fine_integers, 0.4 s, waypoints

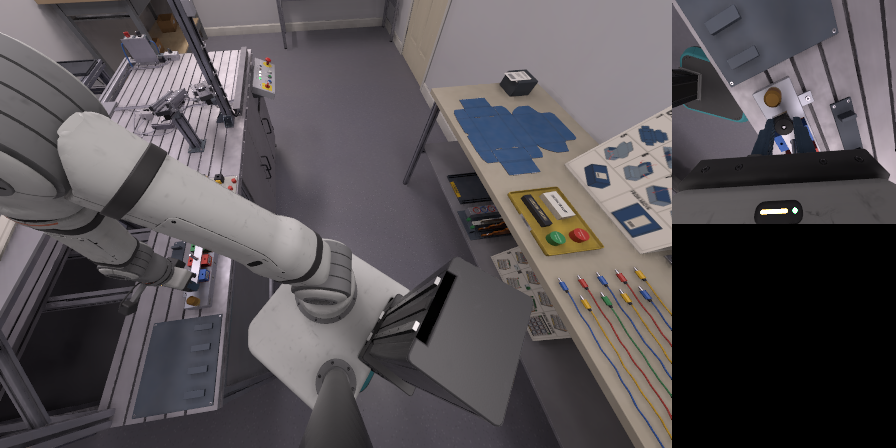R 405 210 74, 1 0 -100, 92 39 0, 26. Base. Camera -39 97 734, 28 -40 -87, -82 -57 0
40510,20969,7370,17366,26124,37,2576,0,0,0

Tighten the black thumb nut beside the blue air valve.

40440,20911,7356,23997,20201,18,36,-22,2,0
